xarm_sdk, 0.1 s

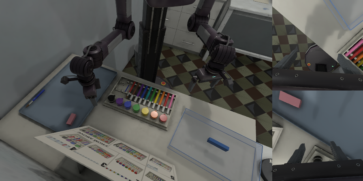R 366 -429 69, 0 1 -100, -100 -2 0, 68. L 433 95 98, 0 0 -100, 0 -100 0, 110. Base. Camera 780 -326 670, -56 14 -82, 22 98 2
right.set_servo_cartesian([366.2, -429.3, 68.5, -179.7, 0.4, -88.6])
right.set_gripper_position(523)
left.set_servo_cartesian([433.5, 94.7, 98.5, -179.9, 0.1, 0.0])
left.set_gripper_position(850)
base.move(0.0, 0.0, 0.0)

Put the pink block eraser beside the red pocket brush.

right.set_servo_cartesian([372.5, -477.4, 68.4, -179.7, -0.1, -106.9])
left.set_servo_cartesian([433.3, 94.7, 98.5, -180.0, 0.1, 0.0])
base.move(0.0, 0.2, 0.0)
